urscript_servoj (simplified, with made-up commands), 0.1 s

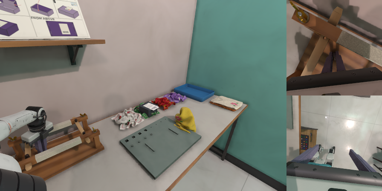R joints 135 32 -106 94 -52 97 -121, 416 -145 416, 0 0 -100, 0 -100 0, 128. L joints 124 110 -134 45 -100 69 67, 72 841 36, -11 16 -98, 83 56 0, 13. Torso joints 392. Base. Head 49 24. Camera 131 69 616, 60 69 -41, 75 -66 0
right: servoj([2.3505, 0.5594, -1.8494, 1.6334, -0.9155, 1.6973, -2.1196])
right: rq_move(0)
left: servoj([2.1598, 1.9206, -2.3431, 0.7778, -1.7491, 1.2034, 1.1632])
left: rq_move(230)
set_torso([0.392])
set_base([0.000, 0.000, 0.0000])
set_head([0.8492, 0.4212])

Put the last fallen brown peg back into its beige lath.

right: servoj([2.3506, 0.5603, -1.8495, 1.6342, -0.9156, 1.6971, -2.1196])
left: servoj([2.1292, 1.9261, -2.3050, 0.8005, -1.7566, 1.2146, 1.1735])
left: rq_move(255)
